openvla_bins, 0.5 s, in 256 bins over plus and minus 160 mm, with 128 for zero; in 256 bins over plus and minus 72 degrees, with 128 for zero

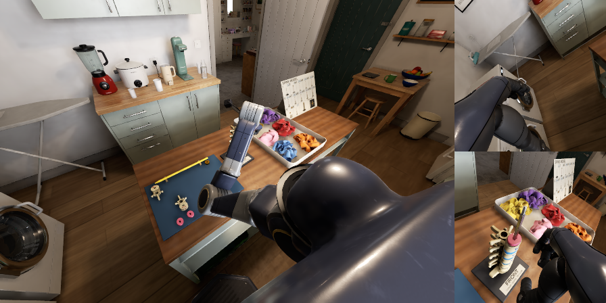R 76 -78 718, -25 57 79, 55 -58 60, 28, tips 16 17 107, 16 77 107, 6 44 74, -10 40 66, -22 39 59. L -564 153 219, 0 71 70, 64 54 -55, 96, tips 15 12 123, 21 -106 124, 4 -106 125, -13 -107 122, -28 -104 102. Base. Head -40 45. Camera 1537, 0 -71 -70

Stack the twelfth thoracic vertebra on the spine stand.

117 166 117 129 102 102 75 128 128 128 128 128 128 128 128 128 128 128 128 128 128 128 128 128 128 128 128 128 255 128 128 128 128 128 128 128 128 128 128 128 128 128 128 128 128 128 128 128 128
